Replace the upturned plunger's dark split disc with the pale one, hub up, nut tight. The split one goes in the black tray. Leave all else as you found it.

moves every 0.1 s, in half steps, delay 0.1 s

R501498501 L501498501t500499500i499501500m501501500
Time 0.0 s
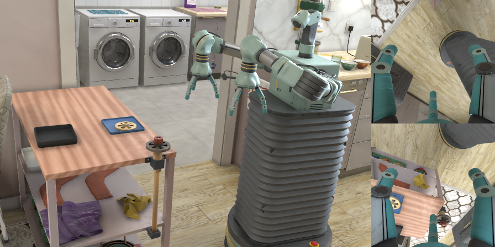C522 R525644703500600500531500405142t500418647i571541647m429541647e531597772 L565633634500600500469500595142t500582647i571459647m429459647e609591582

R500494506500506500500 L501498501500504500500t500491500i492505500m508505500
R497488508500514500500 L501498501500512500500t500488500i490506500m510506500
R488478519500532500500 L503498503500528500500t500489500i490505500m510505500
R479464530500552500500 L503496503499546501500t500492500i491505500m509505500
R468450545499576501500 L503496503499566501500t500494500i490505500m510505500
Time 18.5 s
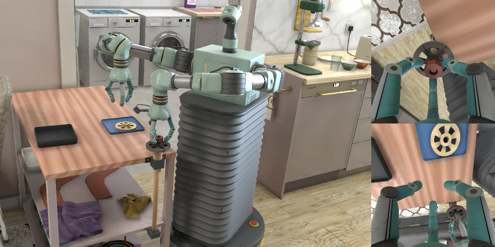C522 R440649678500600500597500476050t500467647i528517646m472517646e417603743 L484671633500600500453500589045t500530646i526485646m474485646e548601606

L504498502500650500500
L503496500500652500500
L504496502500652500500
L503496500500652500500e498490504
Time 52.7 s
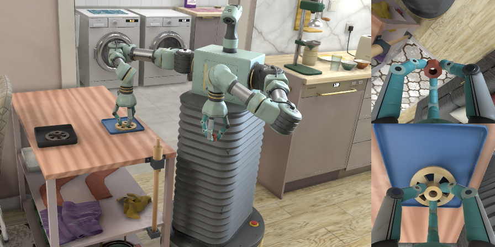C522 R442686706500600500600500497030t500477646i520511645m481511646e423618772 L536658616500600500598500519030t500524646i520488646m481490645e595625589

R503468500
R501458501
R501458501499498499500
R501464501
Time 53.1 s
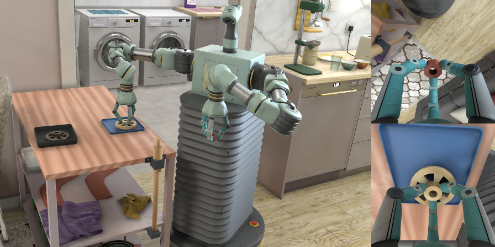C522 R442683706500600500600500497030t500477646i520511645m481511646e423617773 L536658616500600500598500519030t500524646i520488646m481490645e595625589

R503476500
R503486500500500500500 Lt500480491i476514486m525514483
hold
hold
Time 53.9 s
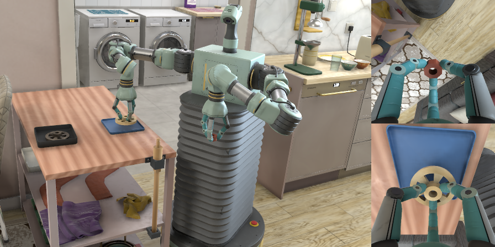C522 R442678705500600500600500497030t500477646i520511645m481511646e423616773 L536658616500600500598500519030t500524646i521489646m481490644e595625589

R529448452e474476429 Le501500499
R545438427
R555432406
R566438391
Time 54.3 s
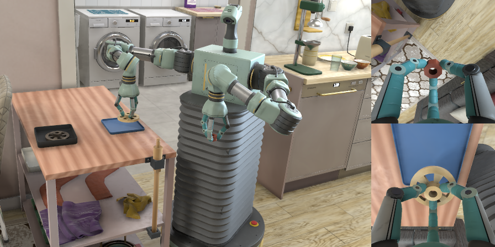C522 R447671697500600499600500497030t500477646i520511645m481511645e420614765 L536658616500600500598500519030t500524646i521489646m481490644e595625589

R572448380
R577458373
R580468371
R581474369
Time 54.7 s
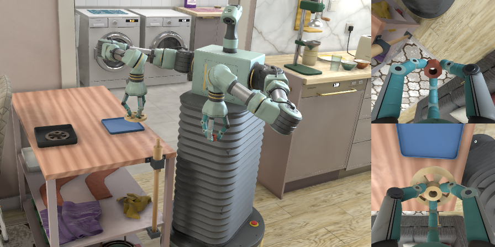C522 R457664679500600500600500497030t500477646i520511645m481511645e416608739 L536658616500600500598500519030t500524646i521489646m481490644e595625589

R581478369i481491490
R581480369
R580482368
R578482369e561484353
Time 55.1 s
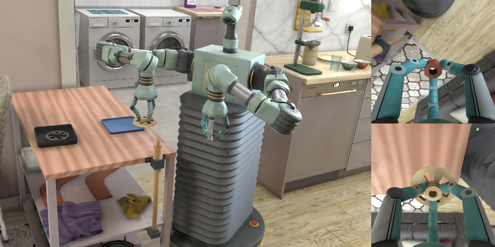C522 R469661659500600500600500497030t500477646i520511645m480511646e420605712 L536658616500600500598500519030t500524646i521489646m481490644e595625589

R577486373e569486362
R568498390e564492386
R555514409
R537524442
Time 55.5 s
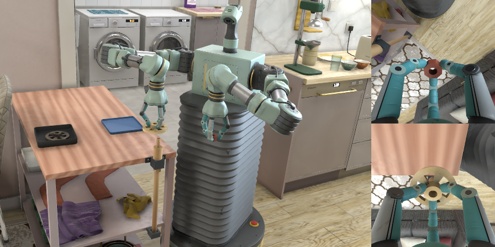C522 R481659640500600500600500497030t500477646i520512645m480511646e429603690 L536658616500600500598500519030t500524646i521489646m481490644e595625589

R520528468
R509520489
hold
hold
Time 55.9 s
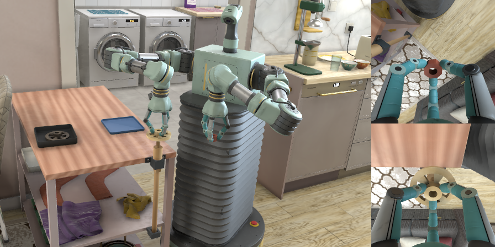C522 R484663634500600500600500497030t500477646i520512645m480511646e434605683 L536658616500600500598500519030t500524646i521489646m481490644e595625589

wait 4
R500498503
R498498504
Ri482490491m519490490
hold
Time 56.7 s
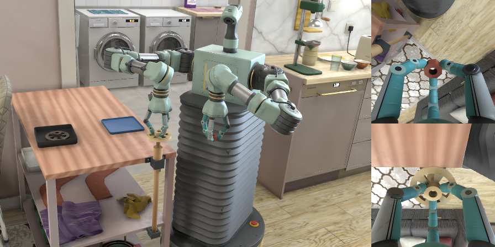C522 R484664634500600500600500497030t500477646i520512645m480511646e434605683 L536658616500600500598500519030t500524646i521489646m481490644e595625589

hold
hold
R501500501
R500504500 Lt500479490m524514484
R500508500
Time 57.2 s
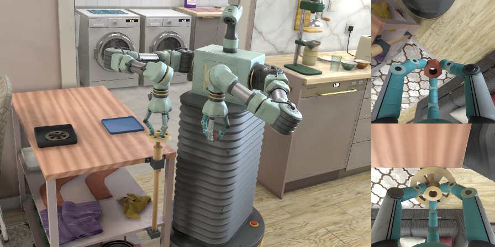C522 R484664634500600500600500497030t500477646i520511645m481511646e434605683 L536658616500600500598500519030t500524646i521489646m481490644e595625589

R500510500
R501512501
R501512501
R501512501
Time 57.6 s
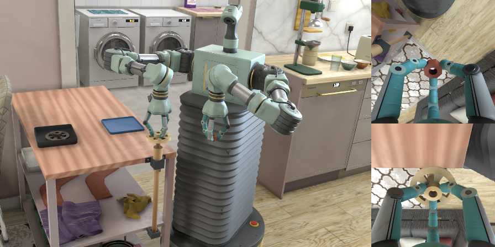C522 R484666634500600500600500497030t500477646i520511645m481511646e434606683 L536658616500600500598500519030t500524646i521489646m481490644e595625589

R501512501
R501512501
R501512501
R501512501
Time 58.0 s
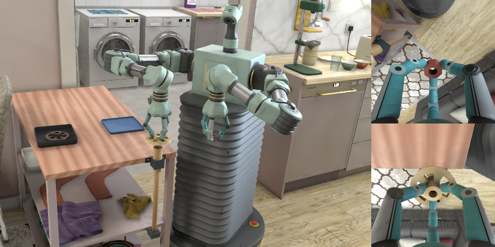C522 R484668634500600500600500497030t500477646i520511645m481511646e434608683 L536658616500600500598500519030t500524646i521489646m481490644e595625589

R500512503
R500512503
R500512503
R501512501
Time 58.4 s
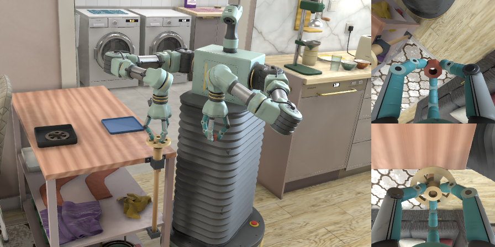C522 R484670634500600500600500497030t500477646i520511645m481511646e433610683 L536658616500600500598500519030t500524646i521489646m481490644e595625589

R501512501
R501512501
R501512501
R501512501
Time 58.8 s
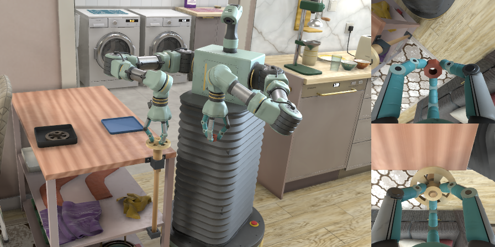C522 R484673634500600500600500497030t500477646i520511645m481511646e433611683 L536658616500600500598500519030t500524646i521489646m481490644e595625589

R500512503
R500512503
R500512503
R501510501
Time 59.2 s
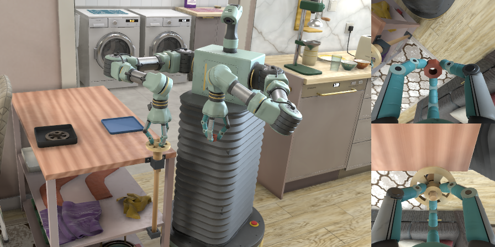C522 R484675634500600500600500497030t500477646i520511645m481511646e433613683 L536658616500600500598500519030t500524646i521489646m481490644e595625589

R501498501
hold
hold
hold
hold
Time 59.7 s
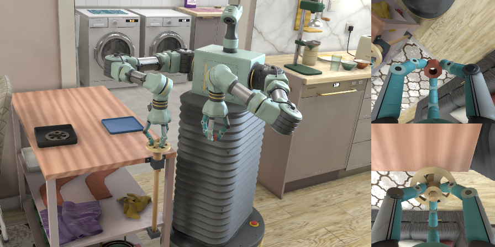C522 R484675634500600500600500497030t500477645i520511645m481511645e433613683 L536658616500600500598500519030t500524646i521489646m481490644e595625589

hold
Rt500513494i482491491m518490491
Rt500507497i491495496m509495496
Rt500499500i500500501m500500501
Rt500498500i501501500m499501500
R500498503t500497500i502501500m498501500
Rt500497500i503502500m497502500
Rt500495500i505503500m494503500
Ri506504501m493504501
Rt500496501i506504501m492504501
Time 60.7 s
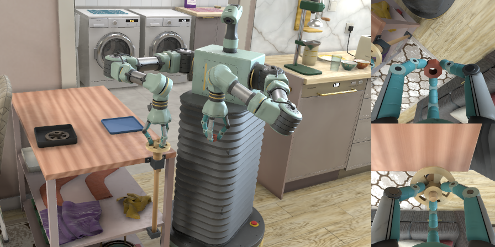C522 R484675634500600500600500497038t500472646i523513646m478513646e433613683 L536658616500600500598500519030t500524646i521489646m481490644e595625589

Ri506503501
Ri505503501m495503501
R501490501
R501478501
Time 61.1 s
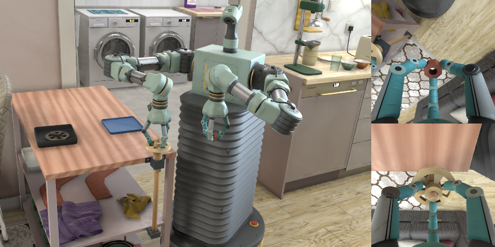C522 R484675634500600500600500497049t500469646i529517646m471517646e433613683 L536658616500600500598500519030t500524646i521489646m481490644e595625589

R500450503i501500500m499500500 L496498504
R497418506i498499500m502499500 L487498506i475513486m524515485
R479406524i497498500m503498500 L471498513500498500500
R451412553 L452500519500494500500
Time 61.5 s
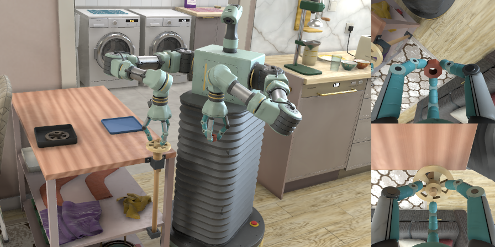C522 R484670634500600500600500497052t500468647i530518647m469518647e433609683 L535658616500600500598500519030t500524646i521489646m481490644e594625589

R423434578 L428502528500492500500
R405456597 L403502536500490500500
R396470605 L386504541500490500500
R391478610 L375504544499488501500
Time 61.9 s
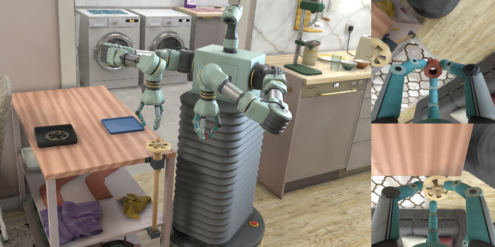C522 R474658643500600499600500497048t500468647i528516647m472516647e427602695 L526659619500600500597500523030t500524646i520489646m481490645e584625591

R391480610 L370504545499488501500
R393482611 L370504545499488501500
R397482607 L372506546499488501500
R405482600 L376508545499488501500t500477489i474515485m525515484
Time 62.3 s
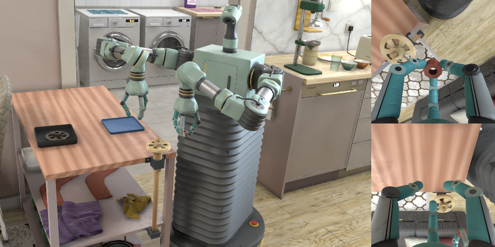C522 R457655659500600499600500497048t500468647i528516647m472516647e419601718 L506660626500600500596500529030t500524646i520489646m481490645e565625596

R421486583 L390516540499490501500t500474486i471517481m528516480
R442488561 L412528531501490501500t500472484i468519478m531518477
R464492538 L442534520t500471483i467519476m533519475
L470534511501494501500i466520475
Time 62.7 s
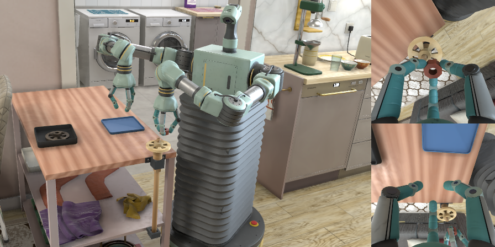C522 R442653674501600499600499497048t500468647i528516647m472516647e417602740 L486663633500600500594500535030t500523646i520489646m481489645e547627607

L488524505t500477488i472516483m527517482
R500496503501500501500 Lt500478489i474515484m525516483
L501504501499500501500i473515484
Lm526516483
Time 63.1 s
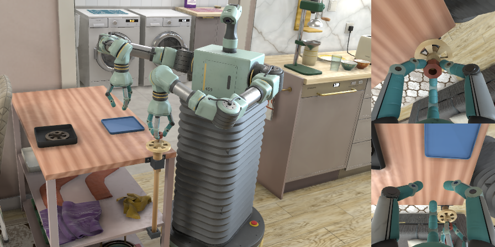C522 R441653675500600500600500497048t500468647i528516647m472516647e417602741 L484667633500600500593500537030t500523645i520488646m481489645e545630608

hold
hold
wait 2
R506496500 L504498499
R507496499
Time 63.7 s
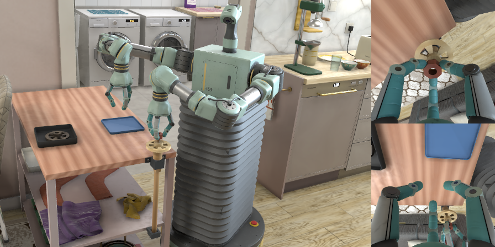C522 R440653675500600500600500497048t500468647i528516647m472516647e417602741 L484667633500600500593500536030t500523645i520488646m481489645e545631608

hold
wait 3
L504498502
L506500503
L506504503
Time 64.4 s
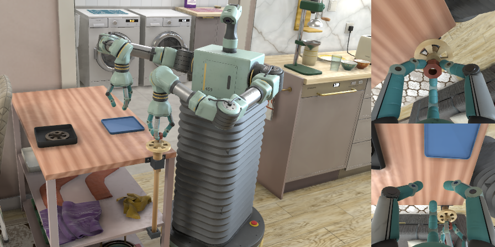C522 R441653675500600500600500497048t500468647i528516647m472516647e417602740 L484667633500600500593500536030t500523645i520488646m481489645e546631608

L506506503
L504508502
L503510500
L503510500
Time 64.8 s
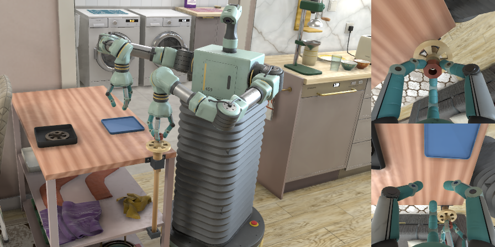C522 R441653675500600500600500497048t500468647i528516647m472516647e417602740 L484668633500600500593500536030t500523645i520488646m481489645e546632608

L503510500
L503508500
L503498500t500475487i470518480m529517479
Lm530517479
